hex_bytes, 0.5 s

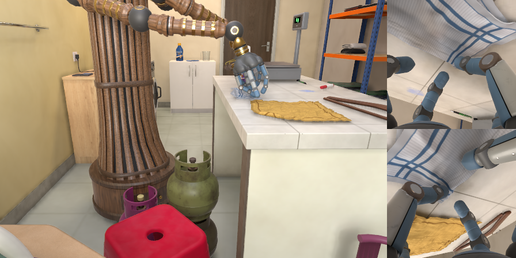R 288 211 1179, 41 91 -7, 89 -42 -19, 21, tips 0 -20 179, 146 0 157, 0 20 179, -146 0 157. L 310 212 1391, 40 91 0, -88 39 27, 21, tips 0 20 179, 146 0 158, 0 -20 179, -146 0 158. Camera 1072, 0 31 95, 100 0 0

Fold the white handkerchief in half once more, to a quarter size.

8138598207A7819807E538008008008008008008008008008008008007FD79F835800800800E4D800800800800800800800800800800800800
